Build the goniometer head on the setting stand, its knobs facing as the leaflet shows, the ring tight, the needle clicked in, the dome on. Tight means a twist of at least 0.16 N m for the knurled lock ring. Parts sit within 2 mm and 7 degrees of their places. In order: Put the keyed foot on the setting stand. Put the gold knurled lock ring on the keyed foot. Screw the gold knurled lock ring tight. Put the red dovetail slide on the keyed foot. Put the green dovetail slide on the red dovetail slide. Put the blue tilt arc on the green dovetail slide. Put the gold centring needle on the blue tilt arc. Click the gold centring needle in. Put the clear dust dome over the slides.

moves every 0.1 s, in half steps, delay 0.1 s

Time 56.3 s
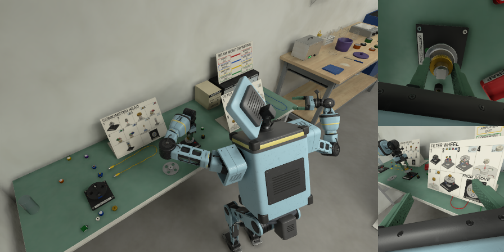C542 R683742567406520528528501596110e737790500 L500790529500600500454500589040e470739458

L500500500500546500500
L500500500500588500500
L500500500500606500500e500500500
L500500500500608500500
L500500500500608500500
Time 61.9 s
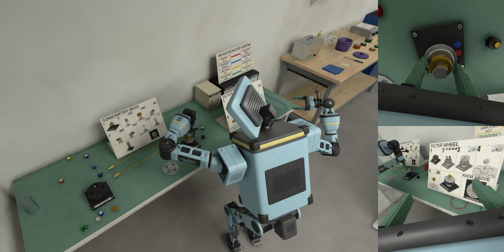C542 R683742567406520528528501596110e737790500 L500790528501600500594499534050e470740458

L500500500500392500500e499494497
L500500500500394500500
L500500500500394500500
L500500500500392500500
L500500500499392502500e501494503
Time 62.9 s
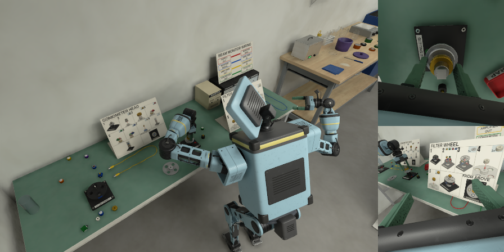C542 R683742567406520528528501596110e737790500 L500790529500600500462500593050e470739458

hold
hold
hold
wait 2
L500500500500508500500
L500500500500544500500
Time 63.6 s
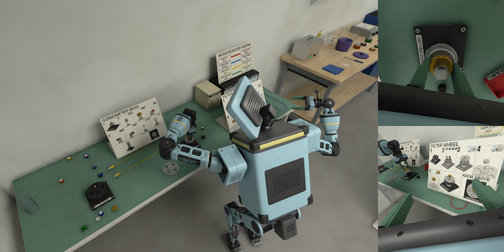C542 R683742568406520528528501596110e737790500 L500790529500600500462500592039e470739458

L500500500500580500500
L500500500500598500500e500500500
L500500500500602500500
L500500500500602500500
L500500500500602500500
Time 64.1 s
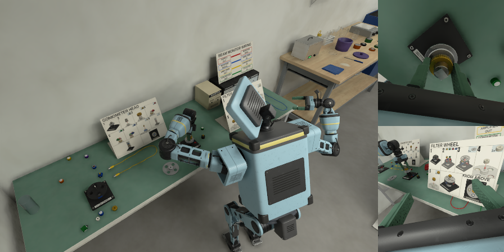C542 R683742567406520528528501596110e737790500 L500790528500600500531500595039e470740458

L499500502500602500500e500498500
L499500502500602500500
L499500502500602500500
L501500503500602500500
L501500503500602500500e501500503
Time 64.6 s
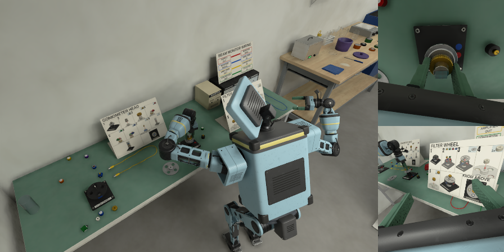C542 R683742567406520528528501596110e737790500 L500790528500600500598500520039e470741458

L501500503500602500500
L501500503500602500500
L502500504500598500500e501498503
L503500502500582500500
L503500502501564498500
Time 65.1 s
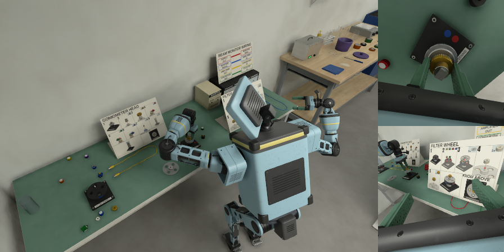C542 R683742567406520528528501596110e737790500 L499790528500600499574500433039e470741458

L503500502501554498500
L503500502500552500500
L503500502500552500500
L503500502501550498500
L502500501501530498500
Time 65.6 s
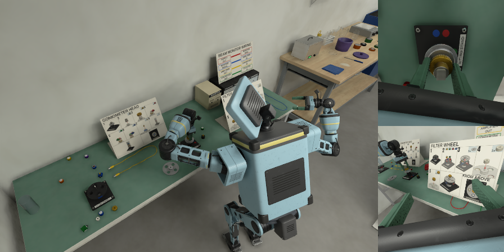C542 R683742567406520528528501596110e737790500 L500790529500600500536500407039e470742458

L500500500500510500500
hold
hold
L500500500500526500500e499492497
L500500500500546500500
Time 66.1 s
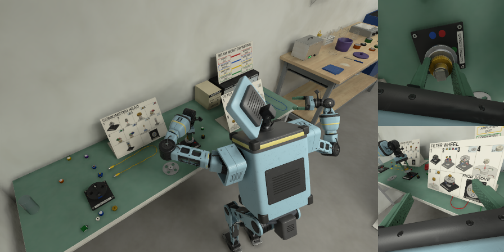C542 R683742567406520528528501596110e737790500 L500790529500600500521500402039e470741458

L500500500500534500500
hold
hold
L500500500500502500521
hold
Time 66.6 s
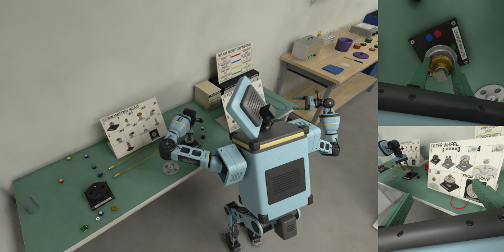C542 R683742567406520528528501596110e737790500 L500790529500600500502500400039e470741458

hold
hold
hold
hold
L500496500
L500480500
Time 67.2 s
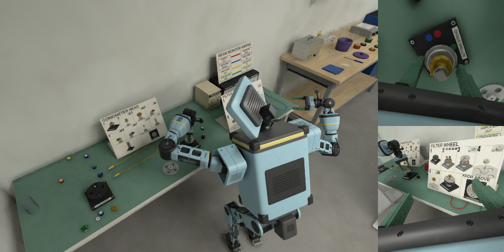C542 R683742567406520528528501596110e737790500 L500790528500600500501500400060e470741458

L500460500
L500450500
L500450500
L500468500
hold
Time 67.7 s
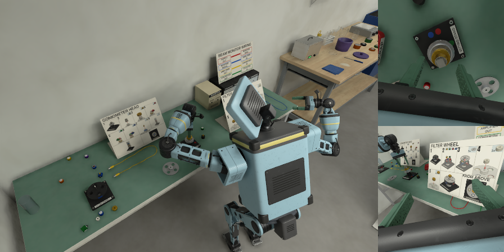C542 R683742567406520528528501596110e737790500 L500779529500600500501500400060e470738459

hold
hold
L489470495499492494486
L476438490500482488500
L466420486502474482500
L464416485504470479500
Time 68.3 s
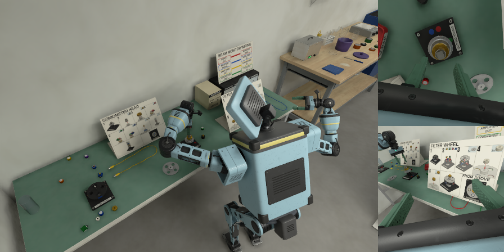C542 R683742568406520528528501596110e737790500 L496770527506600501510500400046e470735456

L463416484504468479500e497476470
L461422483504468479500
L460426485505468480500
L460430485507468481500
L461434488510470480500
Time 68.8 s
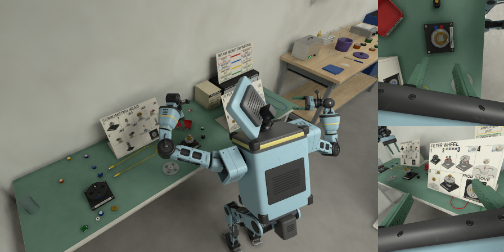C542 R683742567406520528528501596110e737790500 L486748522525596510539500408046e469730448

L462440489512470481500
L469452490508474486500
L476466493506482490500
L488482497
L496494500501498498500
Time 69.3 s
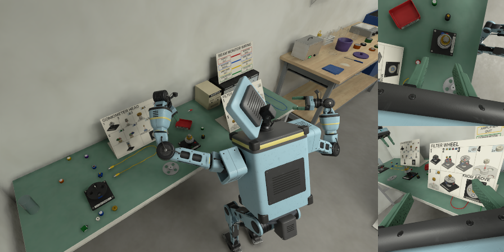C542 R683742567406520528528501596110e737790500 L478735519534591524558500418046e469729444

hold
hold
B502499497
B508497487
B516494474
B524490460
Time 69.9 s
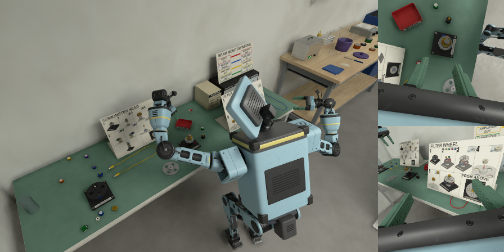C542 R685742567406520529530500595110e738790499 L478734522535590524557500418046e469729448

B531487449
B537484440
B541482433
B543481428
B544480427
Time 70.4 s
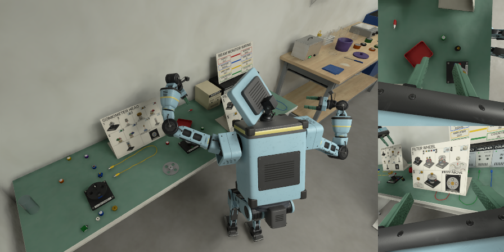C542 R710742570414520548549501587110e748790493 L499735568539591517540500408046e475729497

B543480428
B540482432
B537484438
B532486446
B526489457
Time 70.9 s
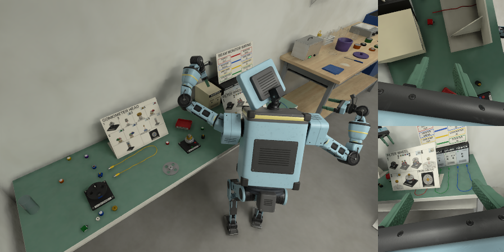C542 R744743566430520568570501571110e760790481 L539735620542591505514500401046e497729557

B519492469
B510496483
hold
hold
hold
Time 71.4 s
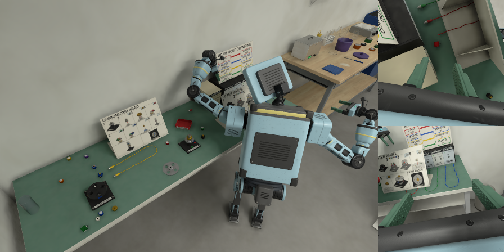C542 R756742562437520575577501564110e763790476 L558734635542591501504500400046e509729577

hold
hold
hold
hold
L509512505500508504500
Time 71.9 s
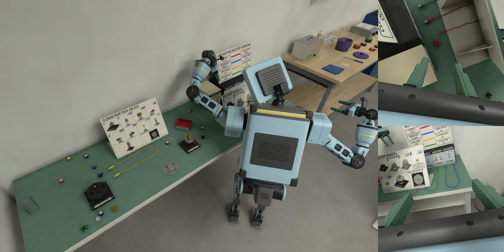C542 R755742562437520575577501564110e763790476 L557734635542591502504500400046e509729577

L520524510499518509500
L527536514500524512500
L529540518503528514500
L530544516502532515500
L530544516502532515500
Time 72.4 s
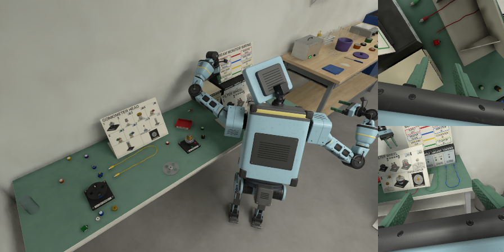C542 R756742562437520575577501564110e763790476 L563742638534594495487500401046e514730583

L528544515505532515500
L527544514506532513500
L525544513506534513500
L523544512507534511500
L518544509507534511500
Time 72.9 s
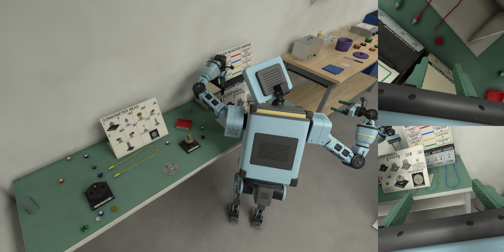C542 R755742562437520575577501564110e763790476 L570754642518598491457500410046e521731590

L516542505506532509500
L513544501506532509500e506508506
L512548500506534509500e502510504
L512556500507534507500e497516501
L513566498509530505500
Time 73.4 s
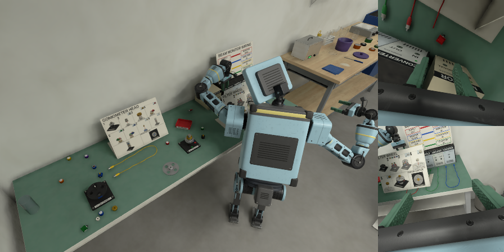C542 R756742562437520575577501564110e763790476 L574766644506600493430500428046e523734592

L511568490507520504500
L512566484505510503500
L514558481
L516550477
L513546480
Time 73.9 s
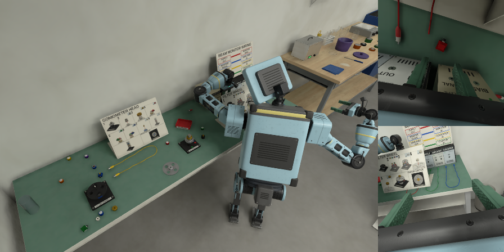C542 R755742562437520575577501564110e763790476 L578784641502600498420500441046e521741591

L509546485
L505542491500500500500
L502540497502502501500
L501534498
L501528498502502501500
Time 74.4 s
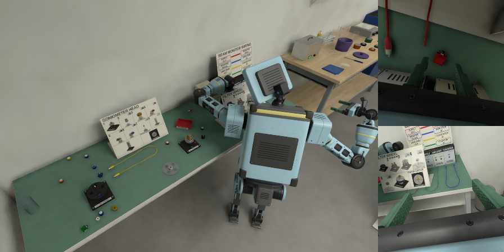C542 R756742562437520575577501564110e763790476 L581797638501600499419500441046e520747591

L501518498e500498500
L500510500502500501500
L500504500502500501500
L500502500
hold
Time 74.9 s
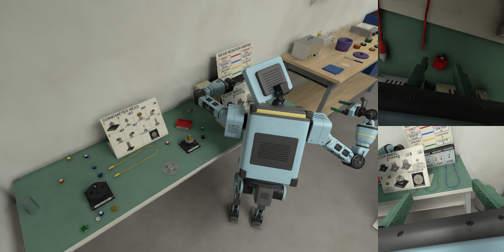C542 R756742562437520575577501564110e763790476 L581801637500600500419500442046e520747591

hold
hold
L498508503503508502500
L493516507505516503500
L492524509507522504500
L492526509509522505500
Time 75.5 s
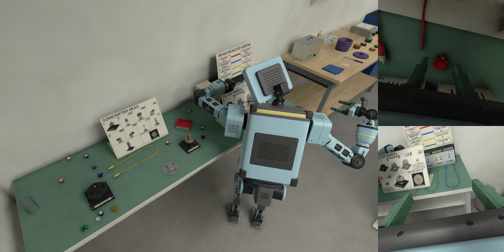C542 R756742562437520575577501564110e763790476 L580802638499600502415500447046e520747591

L494530506505516503500
L498530503
L499520502
hold
hold
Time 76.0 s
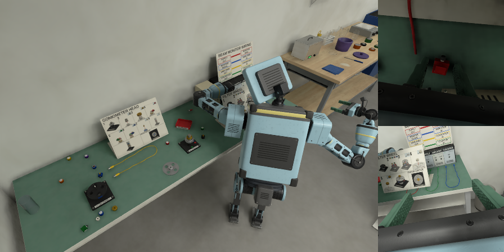C542 R756742562437520575577501564110e763790476 L579810640497600506410500457046e520750590

L500498500501500498468
hold
hold
hold
hold
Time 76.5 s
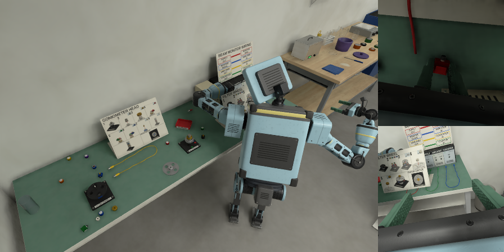C542 R756742562437520575577501564110e763790476 L579809640497600506410500457026e519750590

hold
L504486498497490501500
L506472494494482499500
L507460493493480496500
L504454493491480495500
L501450498491484495500
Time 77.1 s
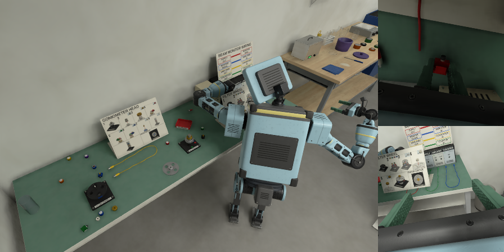C542 R756742562437520575577501564110e763790476 L580803639499600502416500446026e520747590

L501446503493490496500
L496442507
L490440513
L486436519498500499500e505474503
L484430526495498497500e510468506
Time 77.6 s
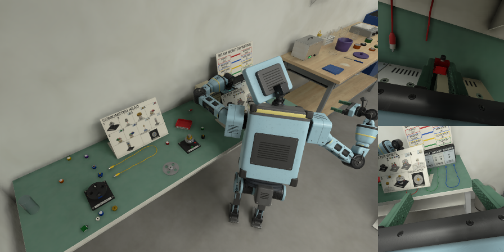C542 R756742562437520575577501564110e763790476 L579789640502600498420500441026e521743591

L488420519493496496500
L493412507491492495500
L497408501491482492500
L500412496487472490500e512452500
L503420495487468490500e509450496
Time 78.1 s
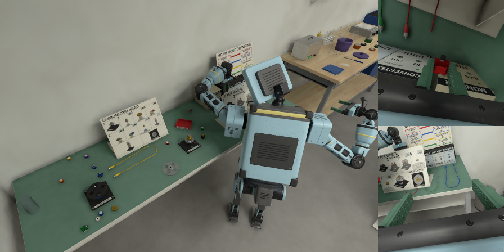C542 R756742562437520575577501564110e763790476 L576766643508599492424501435026e524735593

L503426495490466489500e506456494
L505438496492466490500e502466492
L507438497493466489500e501470491
L509442496493466489500
L511444497494466487500
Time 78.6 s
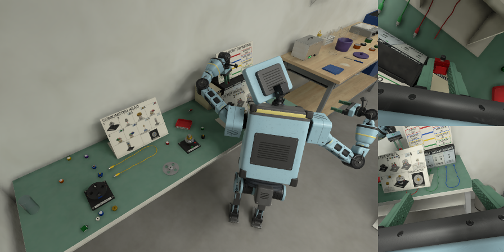C542 R755742562437520575577501564110e763790476 L578745642523596487451500413026e525722591

L522446495494466487500
L535450489495468485500
L559456480496470483500
L578464473496470483500
L587474469496474483500
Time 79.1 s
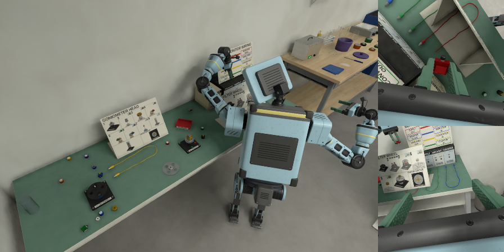C542 R755742562437520575577501564110e763790476 L588732639540591492480500402026e526719590

L586482471498480485500
L567490478498488487500
L543494484500494493500
L520498491
L506500499
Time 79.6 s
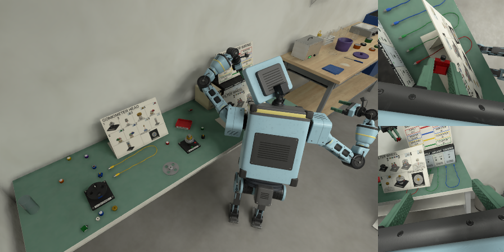C542 R756742562437520575577501564110e763790476 L606728633549587497494500400026e528718591

L500500500499500497500
hold
L499500502500500500500
hold
hold
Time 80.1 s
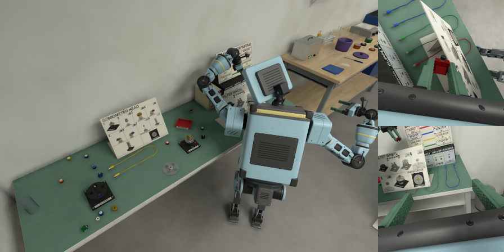C542 R755742562437520575577501564110e763790476 L606728633550586497494500400026e528719591

B498502504
B494506510
B490510517
L495500497 B485514523
B481518530
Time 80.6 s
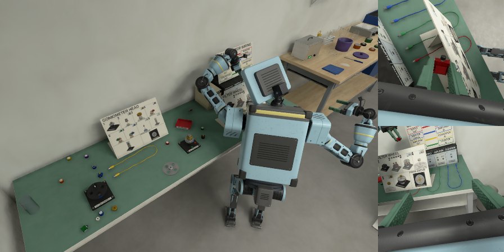C542 R751743564435520573575501566110e761790478 L600728630550587498497500400026e523719587

B478521536
B475524542
B471527547
B469530551
B466532555
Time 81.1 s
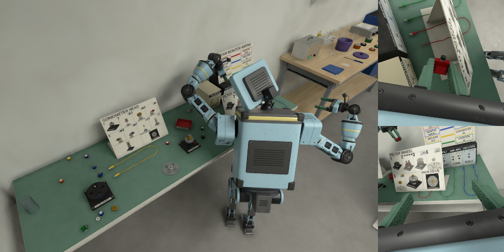C542 R722743571424520561563501578110e744790488 L562728612550587507513500401026e490719552

B464533557
B462534560
B461535562
B461535562
B462535562
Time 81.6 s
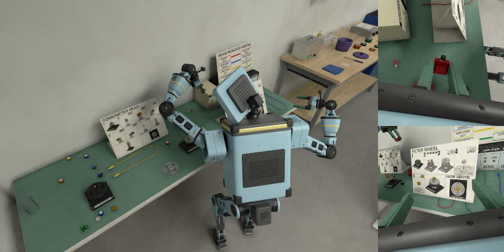C542 R685742572413520545546501589110e726790496 L521728580547586517533500406026e464719512

B462535562
B463534560
B464533558
B466531554
B469529550
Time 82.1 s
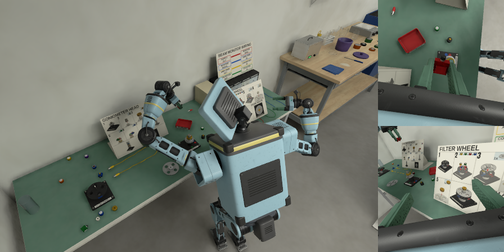C542 R641742564404520521522501598110e697790500 L479728530542586528556500417026e441719445

B472526546
B475524542
B478521536
B482517529
B487513522
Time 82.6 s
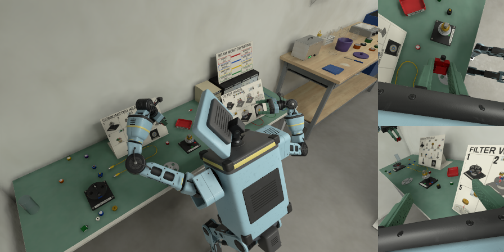C542 R614742553402520506506501600110e681790499 L460728494537586534568500427026e436719407

B491509516
B495506509
hold
hold
hold
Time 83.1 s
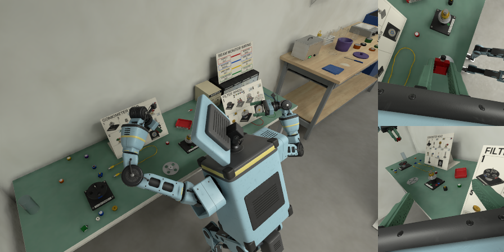C542 R607742549402520502502501600110e677790499 L456728484535586536571500430026e435719398

hold
hold
L513512506495500504500
L527524517491502511500
L536532525487502513500
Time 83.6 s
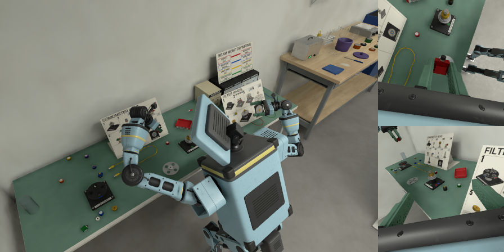C542 R608742550402520502502501600110e677790499 L458730486533588533571500429026e436718401

L541536525486502515500
L544544527485504517500
L547550531485504517500
L551560536484506518500
L552566541484506518500e530492570
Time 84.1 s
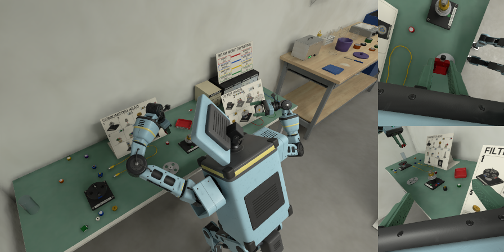C542 R608742550402520502502501600110e677790499 L470742494520596519569500427026e441716416

L552566546486508519500e537492574
L554562550487508518500
L559556557489506514500
L562548564492506514500
L563538569493504512500
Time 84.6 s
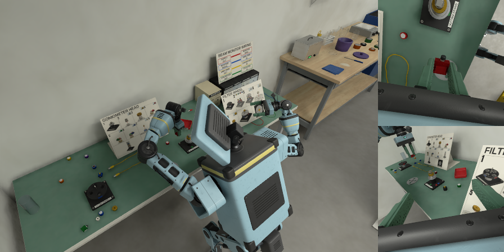C542 R608742550402520502502501600110e677790499 L485758508506600505563500423026e453716439

L564530572494504510500
L564528572495504509500
L562532571495502509500
L553540563498502508500
L541548551499502506500
